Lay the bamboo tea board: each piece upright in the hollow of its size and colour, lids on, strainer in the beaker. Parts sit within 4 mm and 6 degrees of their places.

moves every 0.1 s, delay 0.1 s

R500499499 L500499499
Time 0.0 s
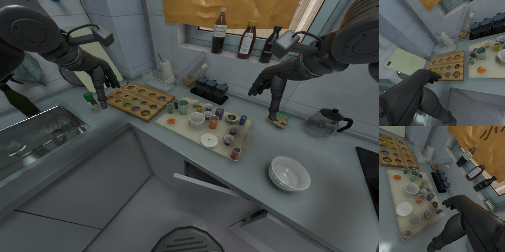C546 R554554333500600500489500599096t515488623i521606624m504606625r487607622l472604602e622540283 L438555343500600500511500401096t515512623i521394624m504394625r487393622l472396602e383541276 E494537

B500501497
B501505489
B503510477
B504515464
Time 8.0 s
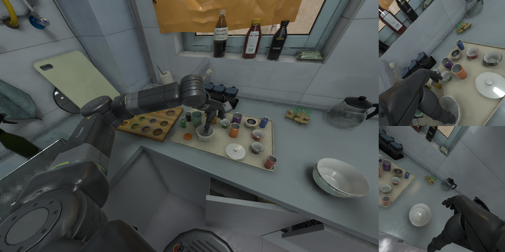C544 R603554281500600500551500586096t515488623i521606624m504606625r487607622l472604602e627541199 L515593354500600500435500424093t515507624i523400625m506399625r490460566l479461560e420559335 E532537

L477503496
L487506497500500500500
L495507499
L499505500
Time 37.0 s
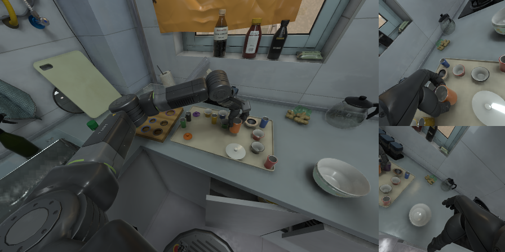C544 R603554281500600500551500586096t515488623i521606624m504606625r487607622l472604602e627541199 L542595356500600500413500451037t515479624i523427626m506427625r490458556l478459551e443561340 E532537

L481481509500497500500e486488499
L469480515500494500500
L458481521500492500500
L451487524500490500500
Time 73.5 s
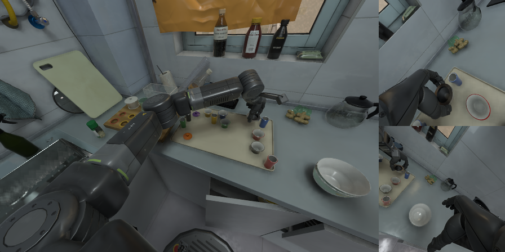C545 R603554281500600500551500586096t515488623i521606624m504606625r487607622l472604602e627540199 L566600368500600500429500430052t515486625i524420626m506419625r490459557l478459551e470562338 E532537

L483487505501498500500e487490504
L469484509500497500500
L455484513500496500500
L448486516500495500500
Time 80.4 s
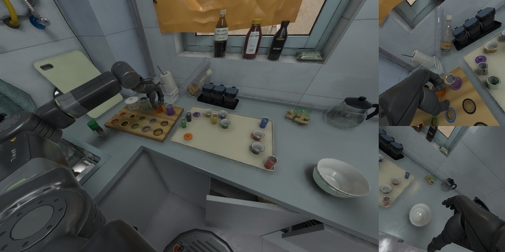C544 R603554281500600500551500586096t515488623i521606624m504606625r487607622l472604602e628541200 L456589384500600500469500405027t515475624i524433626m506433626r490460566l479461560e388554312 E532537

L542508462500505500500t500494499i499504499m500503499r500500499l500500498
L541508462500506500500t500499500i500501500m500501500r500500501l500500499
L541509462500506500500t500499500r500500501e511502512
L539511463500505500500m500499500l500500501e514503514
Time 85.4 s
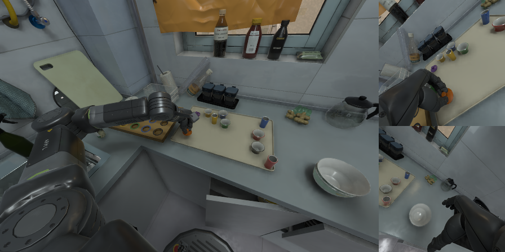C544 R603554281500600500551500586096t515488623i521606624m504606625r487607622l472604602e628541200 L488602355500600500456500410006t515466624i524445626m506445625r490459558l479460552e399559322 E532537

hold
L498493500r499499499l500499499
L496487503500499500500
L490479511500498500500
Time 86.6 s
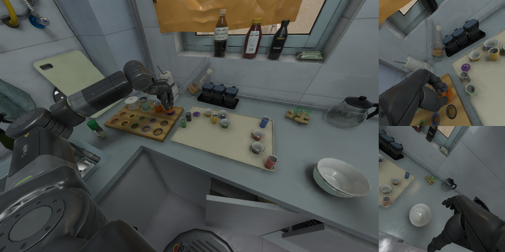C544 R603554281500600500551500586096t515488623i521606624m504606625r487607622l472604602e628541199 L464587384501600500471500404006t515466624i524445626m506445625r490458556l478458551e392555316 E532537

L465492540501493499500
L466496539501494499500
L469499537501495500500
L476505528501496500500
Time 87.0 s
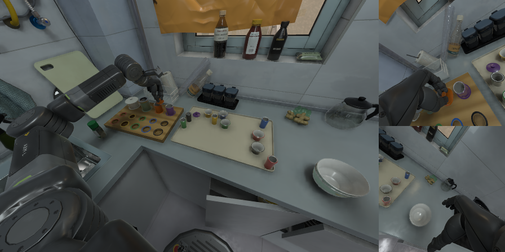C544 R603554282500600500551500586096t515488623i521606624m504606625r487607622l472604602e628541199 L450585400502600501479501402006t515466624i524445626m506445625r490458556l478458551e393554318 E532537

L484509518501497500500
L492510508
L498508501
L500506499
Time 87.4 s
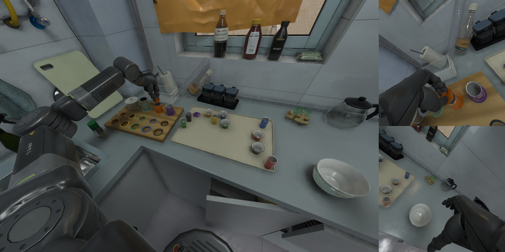C544 R603554281500600500551500586096t515488623i521606624m504606625r487607622l472604602e628541199 L445590406502600501482502402006t515466624i524445626m506445625r490458556l478458551e394555318 E532537

hold
L500500499
hold
hold
hold
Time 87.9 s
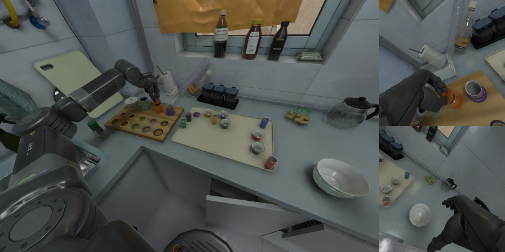C544 R603554282500600500551500586096t515488623i521606624m504606625r487607622l472604602e628541199 L445591406502600501482502402006t515466624i524445626m506445625r490458556l478458551e394556318 E532537

hold
Lt502488496i498508497r500499499
L501498498
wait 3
L500501499
L500504499
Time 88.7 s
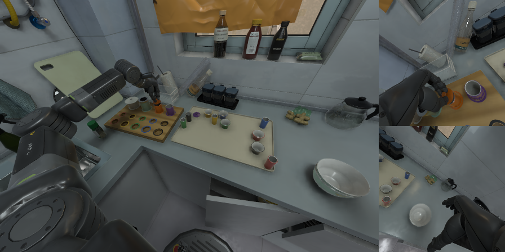C544 R603554282500600500551500586096t515488623i521606624m504606625r487607622l472604602e628541199 L445591406502600501482502402006t515466624i524445625m506445625r490457556l478458551e394556318 E532537

L499506499
L500505499
L500503499
L500502498t501491498i498506498m500503499
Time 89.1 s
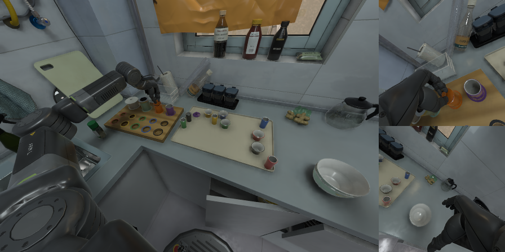C544 R603554282500600500551500586096t515488623i521606624m504606625r487607622l472604602e628541199 L445594406502600501482502402006t515466624i524445625m506445625r490457556l478458551e394556318 E532537

L500501498t500497499i499502499m500501499
Lt500501500i500499500m500499500
Lt500501500
Lt500501500i500498500m500498500
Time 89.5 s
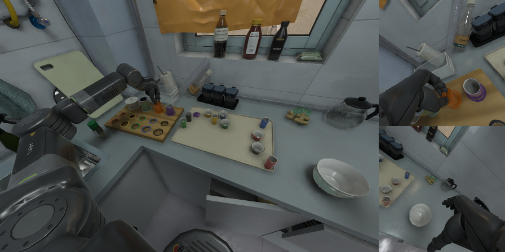C544 R603554282500600500551500586096t515488623i521606624m504606625r487607622l472604602e628541199 L445594406502600501482502402009t515468625i524444626m506444625r490457556l478458551e393556317 E532537

Lt500502500i500498500m500497500
Lt500505500i500493500m500492500r500501501l500501501
Lt500506500i500490500m500491500r500501502
L500499499t500503500i500492500r500502506l500501504
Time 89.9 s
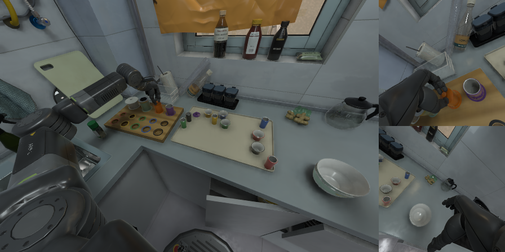C544 R603554282500600500551500586096t515488623i521606624m504606625r487607622l472604602e628541199 L445594406502600501482502402018t515471625i524439626m506438625r490458556l478459551e393556317 E532537

Li500496500r500501504
Ll501501506
L500495499r500499504
L500489499l501501504
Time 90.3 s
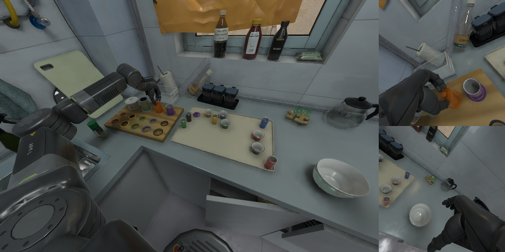C544 R603554282500600500551500586096t515488623i521606624m504606625r487607622l472604602e628541199 L445595406502600501482502402025t515473625i524433626m506433625r490459561l478460557e394556317 E532537

L506484498
L515482496r500500502
L529486493t500499500i500501500m500501500
L543494491499500501500r500501501
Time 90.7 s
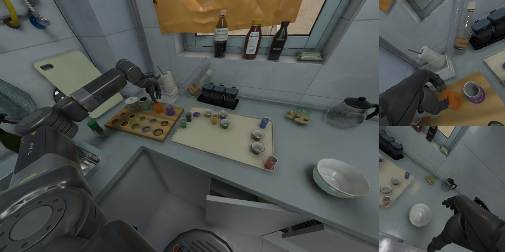C544 R603554282500600500551500586096t515488623i521606624m504606625r487607622l472604602e628541199 L449589405502600502482502402025t515473625i524433626m506433625r490459565l479461559e396556320 E532537

L553501489r500501501e523500519
L556504489
L555507489
L555509489500500501500
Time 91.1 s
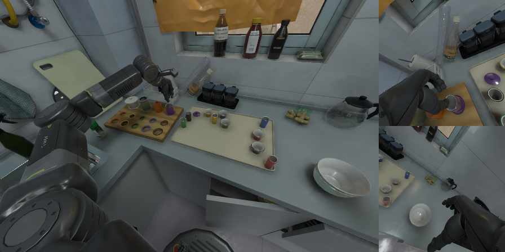C545 R603554281500600500551500586096t515488623i521606624m504606625r487607622l472604602e628540199 L470589401501600501482501402023t515472625i524434626m506434625r490460566l479461560e406556328 E532537

L554512489
L554515489
L546518490
L534521492
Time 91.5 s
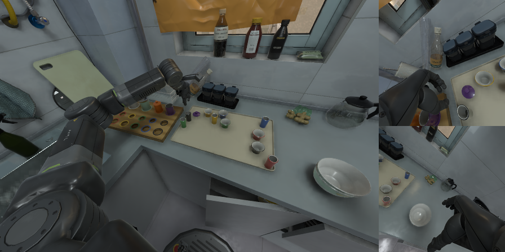C545 R603554281500600500551500586096t515488623i521606624m504606625r487607622l472604602e627541199 L492595397500600500482500402023t515472625i524434626m506434625r490460566l479461560e420560335 E532537

L519518496500500500500
L508514498
L501509499e502500500
L499505499
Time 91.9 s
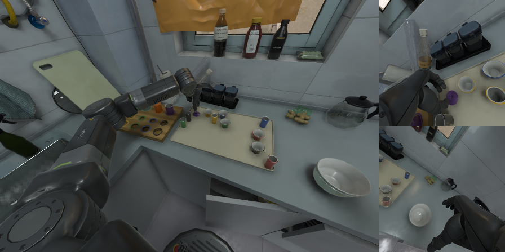C545 R603554281500600500551500586096t515488623i521606624m504606625r487607622l472604602e627540199 L500603396500600500482500402023t515472625i524434626m506434625r490460566l479461560e424562336 E532537

hold
hold
hold
hold
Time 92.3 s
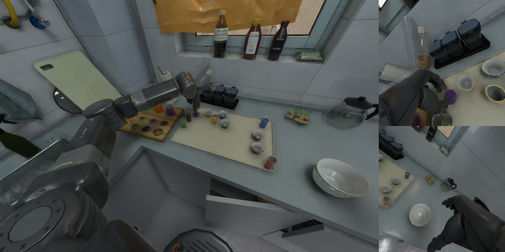C544 R603554281500600500551500586096t515488623i521606624m504606625r487607622l472604602e627541199 L500604396500600500482500402023t515472625i524434626m506434625r490460566l479461560e424562336 E532537

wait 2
L500504499
L500509500
L500513500
L499512500t500497500i500503500m500502500
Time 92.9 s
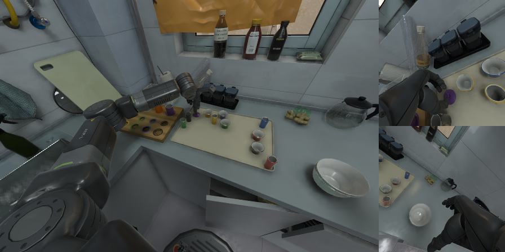C544 R603554281500600500551500586096t515488623i521606624m504606625r487607622l472604602e627541199 L500607396500600500482500402023t515472625i524434626m506434625r490460566l479461560e424564336 E532537

L500510499t501495499m500501500
L499506499t500498500m500502500
hold
hold
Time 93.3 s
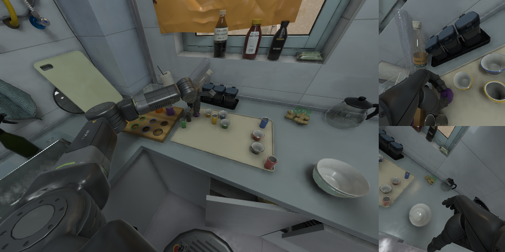C544 R603554281500600500551500586096t515488623i521606624m504606625r487607622l472604602e627541199 L500611396500600500482500402018t515469624i524437626m506436625r490460566l479461560e424565335 E532537

L500499499t500498500i500504500m500502500
Lt500495500i500506500m500505500
Lt500495500i500506500
Lt500499500i500506500m500505500
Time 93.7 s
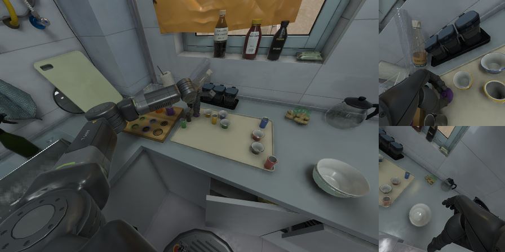C544 R603554281500600500551500586096t515488623i521606624m504606625r487607622l472604602e627541199 L500611396500600500482500402012t515467625i524441626m506439625r490460566l479461560e424565336 E532537

Li500507499m500505500
Li500507499m500505500
Li499502499m500505500
Lm500505500
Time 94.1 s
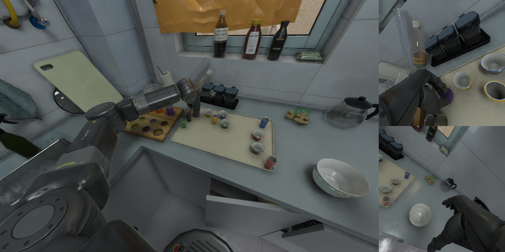C544 R603554281500600500551500586096t515488623i521606624m504606625r487607622l472604602e627541199 L500611396500600500482500402009t515469625i525447626m506445625r490460566l479461560e424565336 E532537

Lt500493498i499503499m500501499
Lt501488497i499505499m500501498r500500498l500500499
Lt501484496i499507498m500503498r500500497l501500497
Lt501485496m500505498r500500497
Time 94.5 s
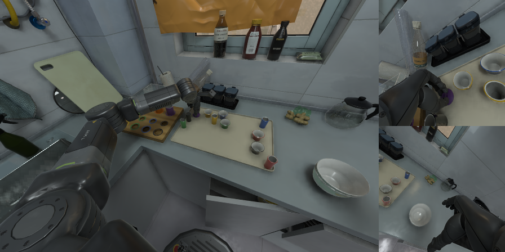C544 R603554281500600500551500586096t515488623i521606624m504606625r487607622l472604602e628541199 L500611396500600500482500402007t515468625i524447626m506445625r490460565l479461559e424565336 E532537

Li498507497r500500497l501500497
L499497500r500500497
L499492500r500500497l500500498
L500485500r500500497l500500498
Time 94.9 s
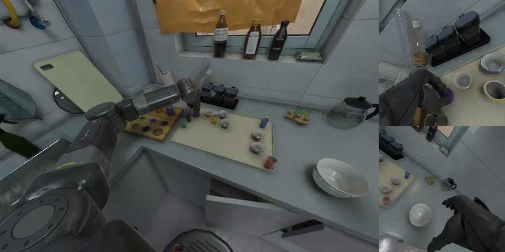C544 R603554281500600500551500586096t515488623i521606624m504606625r487607622l472604602e628541199 L500610396500600500482500402006t514467625i524447626m507446625r490460561l479461555e424565336 E532537

L500480499
L500482498r500499497l500499498
L499486499
hold
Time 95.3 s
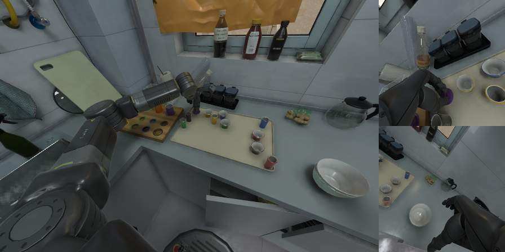C544 R603554281500600500551500586096t515488623i521606624m504606625r487607622l472604602e627541199 L500604396500600500482500402006t514467625i524447626m507446625r490460558l479460553e424563336 E532537

Lt502487496r500499499l500499499
L500499499
hold
Lr499499499l500499499
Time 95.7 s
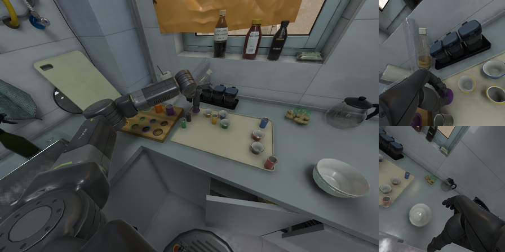C544 R603554281500600500551500586096t515488623i521606624m504606625r487607622l472604602e627541199 L500603396500600500482500402006t515467625i524447626m507446625r490459557l478459552e424562336 E532537

L499496499
L498491499
L492483500500501500500
L482476501
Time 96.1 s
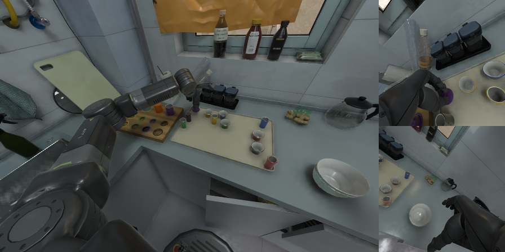C544 R603554281500600500551500586096t515488623i521606624m504606625r487607622l472604602e627541199 L499600396500600500481500402006t515467625i524447626m507446625r490458556l478458551e423561336 E532537

L470473502500502500500
L460474503500503500500
L453476504500503500500e468488486
L451480504500503500500
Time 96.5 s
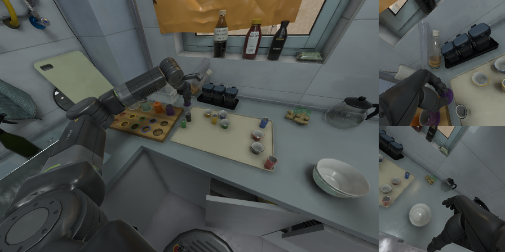C544 R603554281500600500551500586096t515488623i521606624m504606625r487607622l472604602e628541199 L484590397500600500478500402006t515467625i524447626m507446625r490458556l478458551e413557331 E532537

L452485503500504500500
L456490503500504500500
L465498502
L478506501500501500500
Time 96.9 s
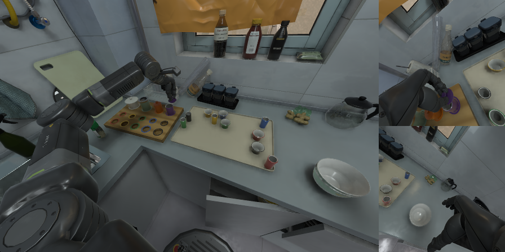C544 R603554281500600500551500586096t515488623i521606624m504606625r487607622l472604602e628541199 L466586399500600500474500404006t515467625i524447626m507446625r490458556l478458551e401555324 E532537

L489510500
L496510499
L500507499
L500503499
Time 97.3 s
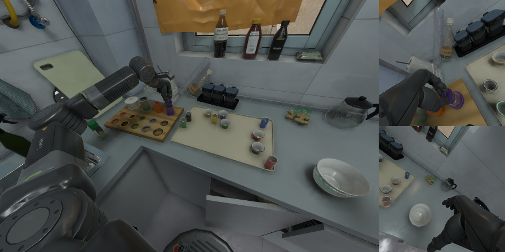C544 R603554281500600500551500586096t515488623i521606624m504606625r487607622l472604602e628541199 L463590399500600500473500404006t515467625i524447626m507446625r490458556l478458551e399556323 E532537

L500501499
hold
hold
hold
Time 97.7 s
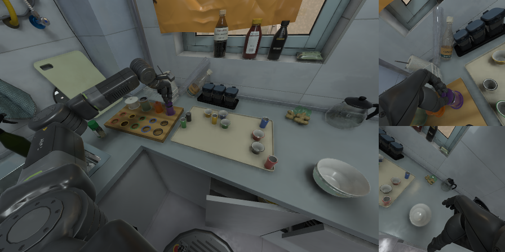C544 R603554281500600500551500586096t515488623i521606624m504606625r487607622l472604602e628541199 L463591399500600500473500404006t515467625i524447626m507446625r490458556l478458551e399556323 E532537

L500502499
L500505499
L500507498
L500506499
L500504499501500500500
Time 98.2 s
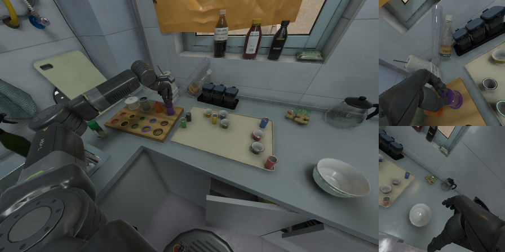C544 R603554281500600500551500586096t515488623i521606624m504606625r487607622l472604602e628541199 L463593399500600500473500404006t515467625i524447626m507446625r490458556l478458551e399557322 E532537

L500502499t501490497i499505498m499504498r500499500
Lt500497499i500502499m500501499
L499500499t500501500i500499500m500499500r500501500
Lt500501500i500498500m500498500r500501500
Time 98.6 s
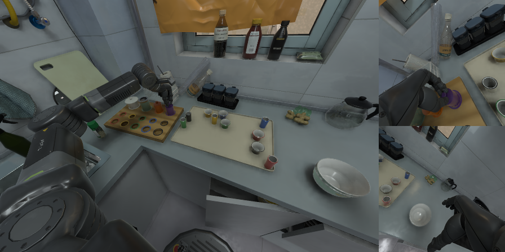C544 R603554281500600500551500586096t515488623i521606624m504606625r487607622l472604602e628541199 L463594399500600501473501404007t515468625i525447625m506445625r490457556l478458551e398557322 E532537

L500500499t500501500i500498500m500498500
Lt500502500i500497500m500497500
Lt500505500i500493500m500493501r500500501l500501501
Lt500507500i500486500m500487501r500502503
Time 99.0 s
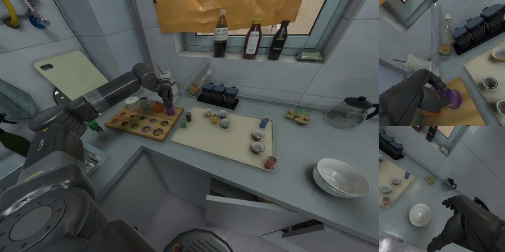C544 R603554281500600500551500586096t515488623i521606624m504606625r487607622l472604602e628541200 L463595399500600501473501404012t514470625i525444625m506442625r490458556l478458551e399557322 E532537

Lt501504499i499486499m500487500r500501506l501502505
Lt501501499i499494500r500501504l501501504
Lt500499500i499500500m500499500r500500503l501502504
L500494499t500499500m500503500r500500502l501501503
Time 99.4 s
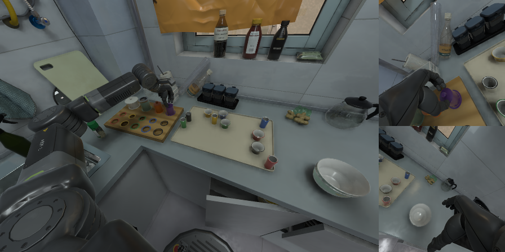C544 R603554281500600500551500586096t515488623i521606624m504606625r487607622l472604602e628541199 L463595399500600501473501404030t515475624i524431625m506429625r490460561l478460555e399557322 E532537

L500488499r500500502
L504484496500501500500m500502500r500500502l500500502
L511483489500502500500r500500502
L523484480500503500500t500507500i500494500m500494500r500500502l500500501
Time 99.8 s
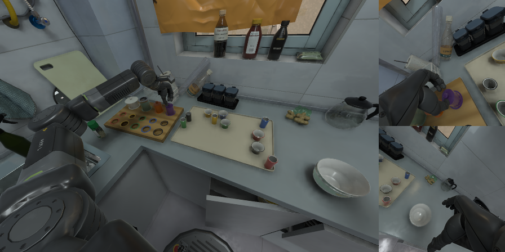C544 R603554281500600500551500586096t515488623i521606624m504606625r487607622l472604602e628541199 L464591398500600501472501404027t515474624i523432625m506432625r490460564l479461558e399556323 E532537

L534487470500505500500t500508500i500492500m500492500l500500501e506496505
L542491464500507500500e509497507
L544494462500508500500t500503500e514499510
L545497462500509500500e516501511
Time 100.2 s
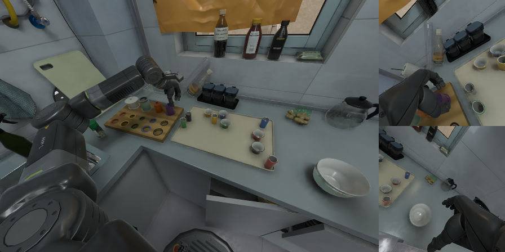C544 R603554281500600500551500586096t515488623i521606624m504606625r487607622l472604602e628541199 L478586386500600501465501406042t515481624i523425625m506425625r490460566l478461559e403555325 E532537

L545498461499509500500e520501513
L545499461499510500500e523501514
L545500461500510500500e524501514
L545500462500510500500
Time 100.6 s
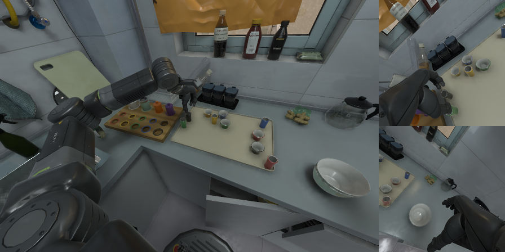C544 R603554281500600500551500586096t515488623i521606624m504606625r487607622l472604602e628541199 L497586371500600500453500412043t515482624i523424625m506424625r490460566l478461559e412556331 E532537

L544500462500510500500
L544500462500510500500
L544500462500510500500
L544500462499510500500e539499512
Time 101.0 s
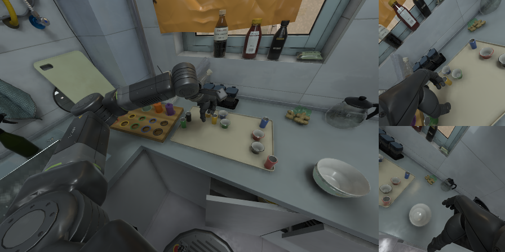C544 R603554281500600500551500586096t515488623i521606624m504606625r487607622l472604602e627541199 L516587355500600501441501420043t515482624i523424625m506424625r490460566l478461559e426557337 E532537

L544501461499510500500
L544501461500510499500
L544501462500510499500
L544502462500510500500
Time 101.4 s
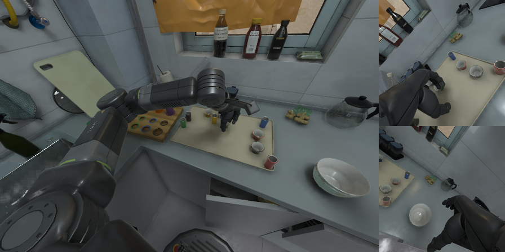C544 R603554281500600500551500586096t515488623i521606624m504606625r487607622l472604602e627541199 L535587340500600500430500429043t515482624i523424625m506424625r490460566l478461559e444557341 E532537

L544503463500509500500e549499500
L544505462500508500500e548498497
L543506463500508499500
L538509466500507499500
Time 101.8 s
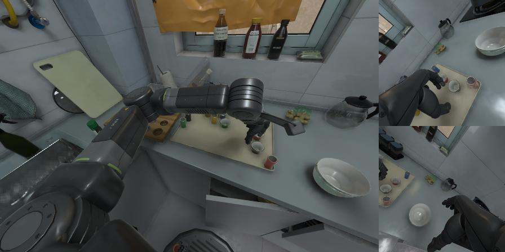C544 R603554281500600500551500586096t515488623i521606624m504606625r487607622l472604602e627540199 L553589324499600500421500438043t515482624i523424625m506424625r490460566l478461559e465557340 E532537

L530513473499505500500
L518513483
L507512493500501499500
L500509498
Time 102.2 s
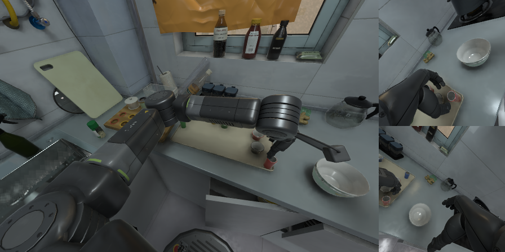C544 R603554281500600500551500586096t515488623i521606624m504606625r487607622l472604602e627541200 L564595315499600500418499443043t515482624i523424625m506424625r490460566l478461559e474560337 E532537

L498505500
hold
L499500500
hold
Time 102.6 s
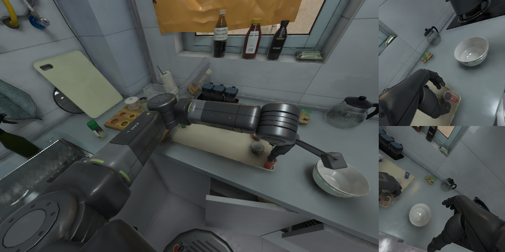C544 R603554281500600500551500586096t515488623i521606624m504606625r487607622l472604602e627541200 L565597315500600500417500444043t515482624i523424625m506424625r490460566l478461559e474561337 E532537

hold
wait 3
L498499501
L497499501
hold
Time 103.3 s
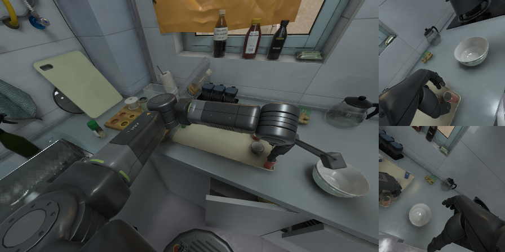C544 R603554281500600500551500586096t515488623i521606624m504606625r487607622l472604602e627541200 L565597315500600500418500443043t515482624i523424625m506424625r490460566l478461559e474561337 E532537

hold
hold
L499505499
L499512499
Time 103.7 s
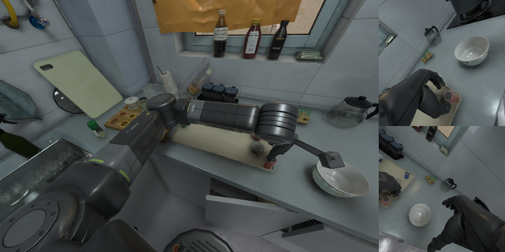C544 R603554281500600500551500586096t515488623i521606624m504606625r487607622l472604602e627541200 L564598315500600500418500443043t515482624i523424625m506424625r490460566l478461559e474562337 E532537

L499516499
L499515500t500498500i500502500m500502500e499506500
L499512500t500496500i500501500m500501500
L499508500t501491499i500503500m500503500r500500498l501499498
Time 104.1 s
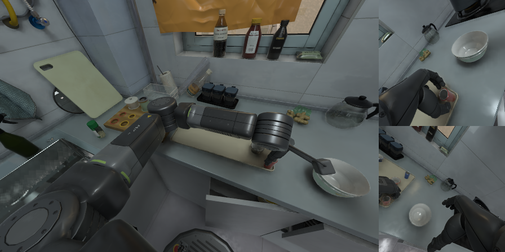C545 R603554281500600500551500586096t515488623i521606624m504606625r487607622l472604602e627541200 L564604315500600500418500443040t515480624i523425625m506426625r490460566l478461559e473564337 E532537

L499503499t500499500i500499500m500500501r500500501l501499500
Lt500502500i500501500m500501500r500500501l500500501
hold
Lt500498500i500502500m500503500
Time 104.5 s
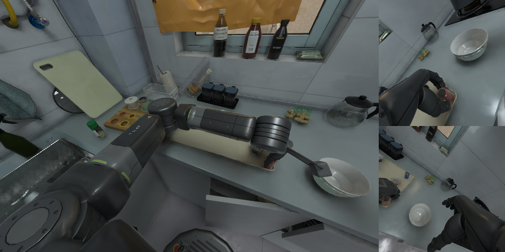C544 R603554281500600500551500586096t515488623i521606624m504606625r487607622l472604602e627540200 L564605315500600500418500443037t515479624i523426625m506427625r490460566l479461560e473565337 E532537

Lt500492500i500507500m500508500
Lt500489500i500511500m500512500
Lt500491500i500511500m500505500
Lt500500499i500498500m500500499
